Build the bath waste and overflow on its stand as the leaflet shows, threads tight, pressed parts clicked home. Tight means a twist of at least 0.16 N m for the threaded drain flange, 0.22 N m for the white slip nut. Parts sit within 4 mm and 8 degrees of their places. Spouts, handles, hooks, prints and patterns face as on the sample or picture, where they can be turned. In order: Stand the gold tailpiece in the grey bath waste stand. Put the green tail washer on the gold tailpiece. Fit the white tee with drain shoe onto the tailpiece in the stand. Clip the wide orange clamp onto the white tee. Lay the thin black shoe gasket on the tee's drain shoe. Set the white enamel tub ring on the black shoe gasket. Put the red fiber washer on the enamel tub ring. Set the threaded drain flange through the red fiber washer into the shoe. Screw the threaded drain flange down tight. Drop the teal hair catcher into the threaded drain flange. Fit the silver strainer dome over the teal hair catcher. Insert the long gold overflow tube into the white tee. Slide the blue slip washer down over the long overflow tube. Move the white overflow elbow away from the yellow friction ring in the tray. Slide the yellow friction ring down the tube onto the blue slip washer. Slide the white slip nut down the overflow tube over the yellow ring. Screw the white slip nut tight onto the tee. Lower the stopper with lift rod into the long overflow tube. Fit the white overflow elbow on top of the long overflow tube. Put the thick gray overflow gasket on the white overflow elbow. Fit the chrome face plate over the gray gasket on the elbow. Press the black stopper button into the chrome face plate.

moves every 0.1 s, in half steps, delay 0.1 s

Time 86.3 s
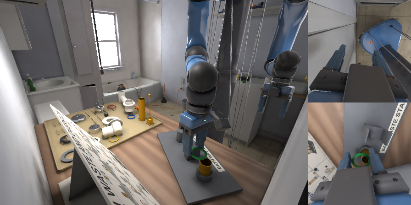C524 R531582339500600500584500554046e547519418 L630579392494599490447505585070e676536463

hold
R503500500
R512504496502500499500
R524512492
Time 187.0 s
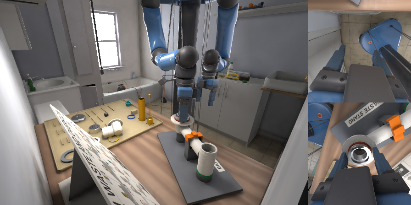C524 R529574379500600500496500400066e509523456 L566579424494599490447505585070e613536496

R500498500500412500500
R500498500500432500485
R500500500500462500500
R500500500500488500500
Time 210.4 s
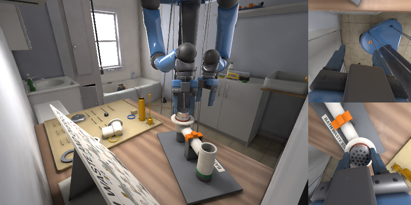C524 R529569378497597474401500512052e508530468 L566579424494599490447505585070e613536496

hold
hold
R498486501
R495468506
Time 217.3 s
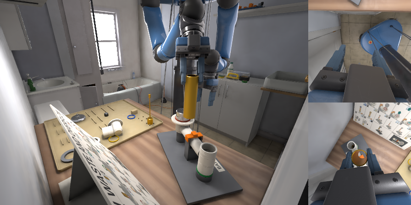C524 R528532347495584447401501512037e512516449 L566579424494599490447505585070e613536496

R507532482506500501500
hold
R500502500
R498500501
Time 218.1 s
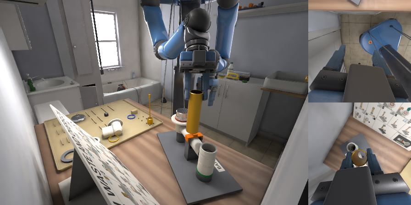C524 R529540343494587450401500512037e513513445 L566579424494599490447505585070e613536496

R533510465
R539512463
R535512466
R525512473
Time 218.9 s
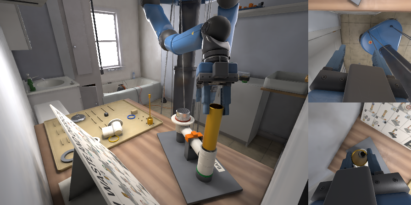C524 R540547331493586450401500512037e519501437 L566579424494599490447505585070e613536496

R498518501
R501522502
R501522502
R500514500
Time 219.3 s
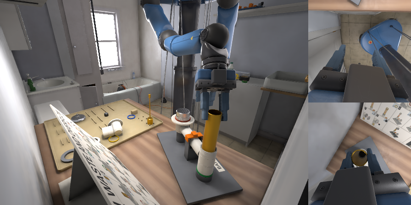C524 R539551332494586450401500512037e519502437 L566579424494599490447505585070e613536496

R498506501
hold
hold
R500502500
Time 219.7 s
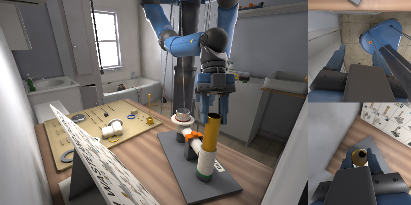C524 R540553332494586450401500512037e519502437 L566579424494599490447505585070e613536496

hold
hold
R500502500500500500510
hold
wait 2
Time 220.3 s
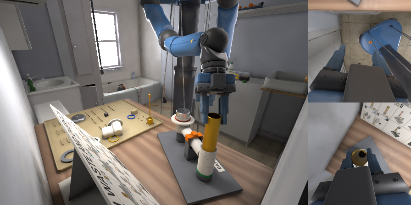C524 R540553332494586450401500512037e519502437 L566579424494599490447505585070e613536496

hold
hold
R500496500
R498482501
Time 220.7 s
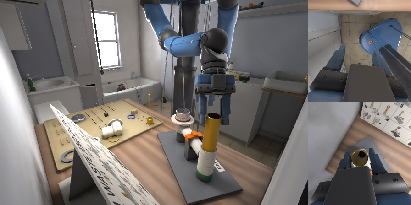C524 R540554331494586450401500512047e519502437 L566579424494599490447505585070e613536496

R500466503
R498458511500498503500
R495454526501496504500
R487458555503490510500
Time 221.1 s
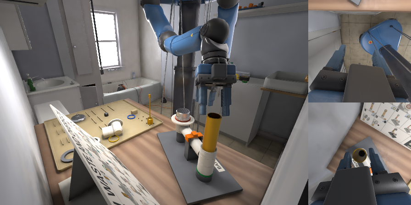C524 R539546333493586450401498511047e519503438 L566579424494599490447505585070e613536496

R479464584502484516500
R471472600503478520500
R466476607505476524500
R461484607507474525500
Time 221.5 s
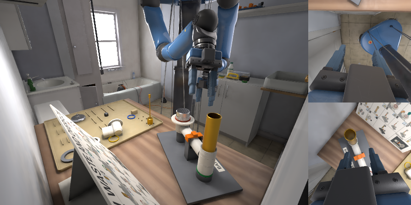C524 R534538352489586450401486497047e516516450 L566579424494599490447505585070e613536496

R458490607508470527513
R454496608509466531500
R451500608511464534500
R447504606513460538500
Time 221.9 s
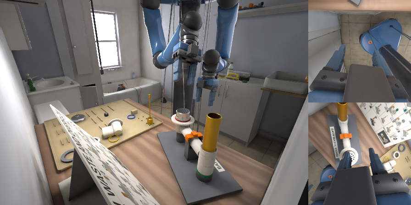C524 R524536376483585451410466473047e512528466 L566579424494599490447505585070e613536496

R445510602516458541500
R444516601517456542500
R443518596518454544500
R442522592520454543500
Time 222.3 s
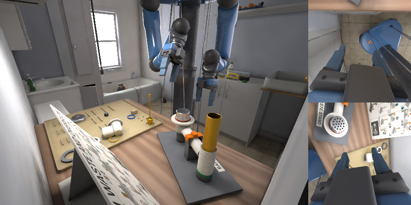C524 R512539399473584453438447442060e506536483 L566579424494599490447505585070e613536496

R441528590521454541500
R438532587524456542500
R439536584524456542500
R436544581526456541500
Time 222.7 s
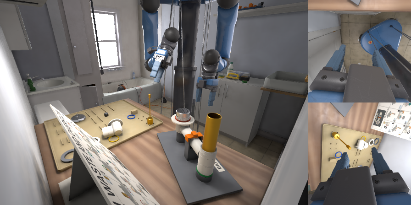C524 R499545418462581455481446418060e497540505 L566579424494599490447505585070e613536496

R432550579526458541500
R432558572525462536500
R431564565525466533500
R434574552523468530500
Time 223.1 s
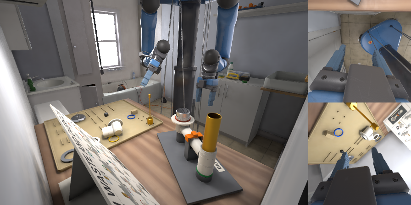C524 R484557435453577458522464409060e488537530 L566579424494599490447505585070e613536496

R436582538521470527500
R442592519521474524500
R449596499519478521500
R460592477515482519500
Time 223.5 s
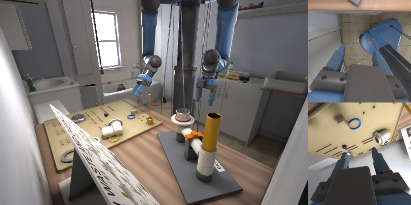C524 R470576442447574459547486413060e490532545 L566579425494599490447505585070e613536496

R474582462512486516500
R485560464510488510500
R492536473506492505500
R496516485502498503500
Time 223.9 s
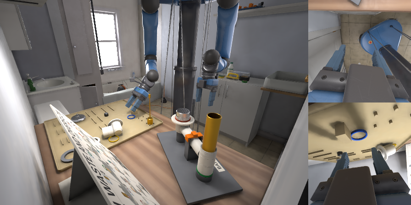C524 R465592436443572460557499418060e494534539 L566579424494599490447505585070e613536496

R499504496
hold
hold
R500512500
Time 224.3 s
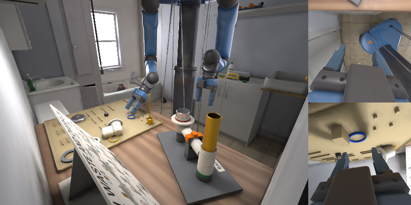C524 R465594435443572460557500418060e495535536 L566579424494599490447505585070e613536496

R500526500
R500532500
R502530499
R500522500
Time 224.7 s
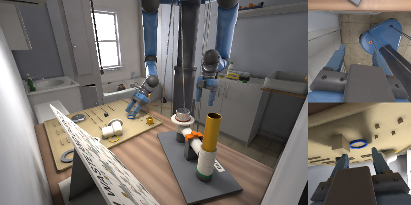C524 R464599435443572460557500418060e495536535 L566579424494599490447505585070e613536496

R500514500500498500460
R501512502500500500460
R500510503500500497460
R501510502499500496460
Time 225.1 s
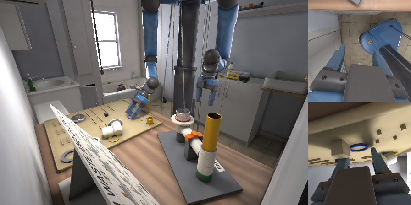C524 R464601434442571460558501418049e495536534 L566579425494599490447505585070e613536496

R503508500499502498460
R505508496499502498472
hold
R505508494498500497500
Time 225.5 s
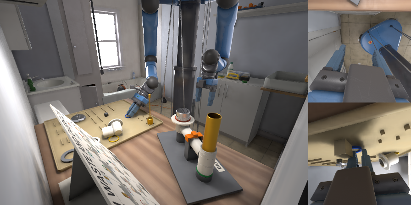C524 R464601435442572461557501418007e495536534 L566579425494599490447506585070e613536496

hold
hold
R499504498
R499494498
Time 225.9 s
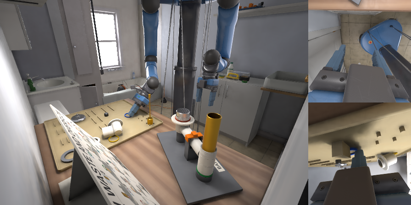C524 R465601434443572460557500418000e495536534 L566579424494599490447505585070e613536496

R499478498
R502454496
R507436492500496500500
R515418483502492499500
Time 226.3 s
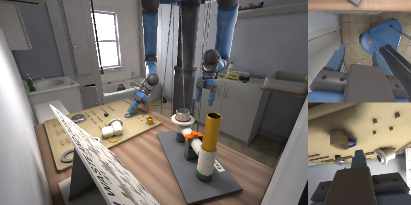C524 R465594434443572460558500418000e495536535 L566579424494599490447505585070e613536496

R523404470503490498500
R532402456503488498500
R538408448503488498500
R544416439503486498500
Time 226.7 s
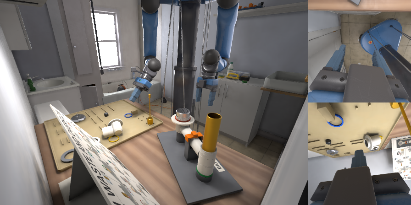C524 R471573426448574457564500424000e494536533 L566579424494599490447505585070e613536496

R548420434502482499500
R554426429502480499500
R556432425503478498500
R559438422502476496500
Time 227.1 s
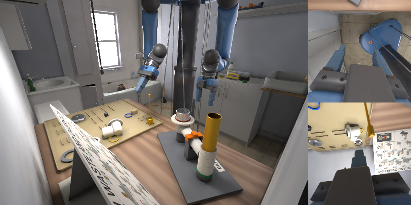C524 R482556411456575451575501433000e494539516 L566579424494599490447505585070e613536496

R561444418500476497500
R561450416500474500500
R566454415500472500500
R567458414499474498500
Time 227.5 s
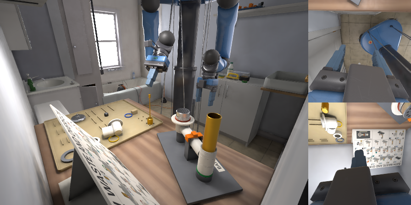C524 R496544393467576444586501449000e499539496 L566579424494599490447505585070e613536496

R566462412497474500500
R568468411497476500500
R568472411497478500500
R569478409494478499500
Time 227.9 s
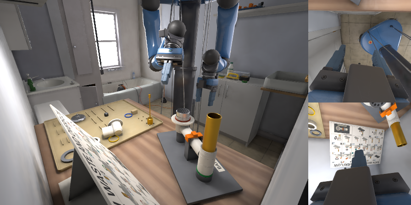C524 R511536373478575438594500466000e505534477 L566579424494599490447505585070e613536496

R568484408494480499500
R568494408496484501500
R568502411496486501500
R563514417496486501500
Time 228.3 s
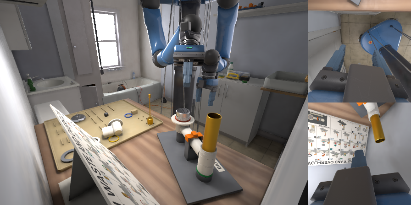C524 R527533352486574434598500480000e511526461 L566579424494599490447505585070e613536496

R554522426496488501500
R538526448497492500500
R523526470
R510516487
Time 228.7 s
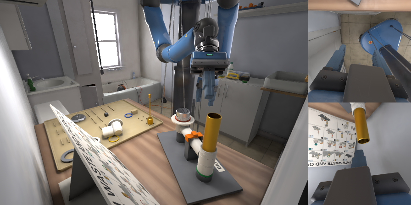C524 R537538338491572432599501487000e516517451 L566579424494599490447505585070e613536496

hold
hold
hold
hold
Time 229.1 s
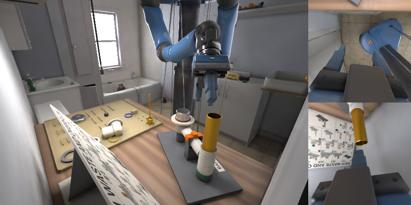C524 R538539337491572431599500487000e517516450 L566579424494599490447505585070e613536496

R498502501
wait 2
R500500500
hold
R500500500
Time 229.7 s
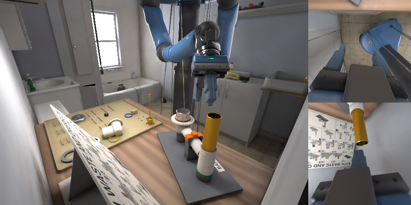C524 R538539337491572431599500487000e517516450 L566579424494599490447505585070e613536496

R496492505
R488480514
R476464531500502500500
R462450552500504500500
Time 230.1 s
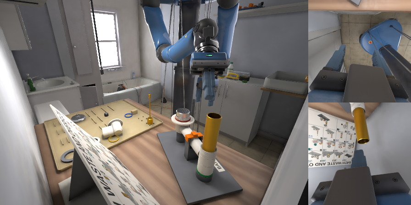C524 R536536339491572431599500487000e516517451 L566579424494599490447505585070e613536496

R448448567500506500500
R438454580502508499500
R431466588503508500540
R429480592501508502540
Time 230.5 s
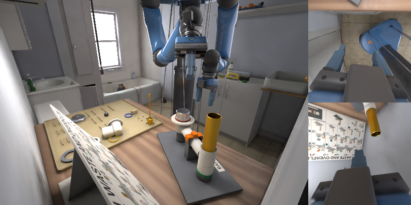C524 R524526355488572432598499482000e512524459 L566579424494599490447505585070e613536496

R426492594501510502540
R426502594503512500540
R427512593502514499540
R427522593502514499500
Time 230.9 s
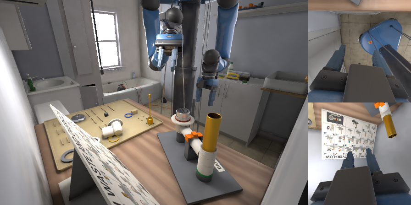C524 R508524376483573434597500475041e505532472 L566579424494599490447505585070e613536496

R427530593501514502500
R428538590501516502500
R431546588501516502500
R433552584501516502500
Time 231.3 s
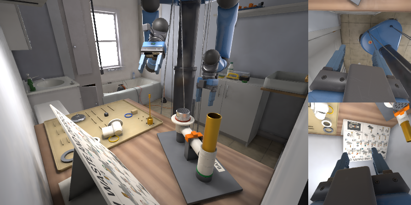C524 R492532396476573436594500465059e498538492 L566579424494599490447505585070e613536496

R438558580500514500500
R439566579500514500500
R443574574498514501500
R446580568498512501500
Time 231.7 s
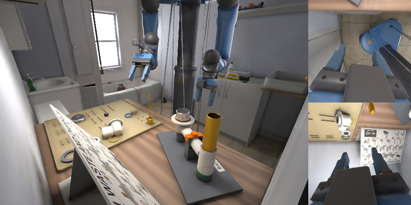C524 R478546414469573439589500455059e496539518 L566579424494599490447505585070e613536496

R450586563501510502500
R455590557500510503500
R462594552498510501500
R465600547498508501500
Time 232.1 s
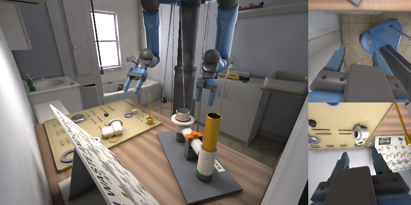C524 R468566428464572441585500448059e500534539 L566579424494599490447505585070e613536496

R469600539498506501500
R476596531500506500500
R484582522500506500500
R489558516
